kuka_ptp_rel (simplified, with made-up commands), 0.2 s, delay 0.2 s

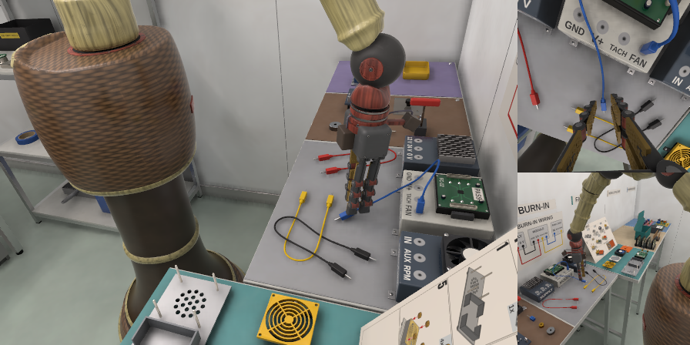R joints 36 50 26 74 -4 34 144, 539 -379 51, -8 0 -100, 8 -100 -1, 29. Torso joints 427. Base. Camera 351 -932 541, 1 81 -58, 99 -8 -10

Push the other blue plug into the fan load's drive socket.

PTP_REL {A1 0.00, A2 0.85, A3 0.07, A4 -0.59, A5 -0.03, A6 -0.31, A7 0.03}
GRIP(11.0)
